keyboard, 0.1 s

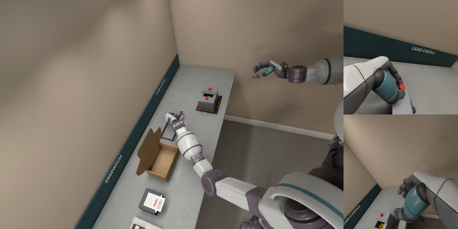R 430 837 960, -80 54 27, 32 -1 95, 43, tips 22 26 153, 34 90 154, 9 89 155. L -168 1155 926, 28 65 70, 93 0 -36, 4, tips 18 -39 152, 25 -74 155, 9 -55 79. Base. Camera 1204, -13 77 62, 99 17 0

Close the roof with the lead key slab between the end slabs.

L> r3 x4
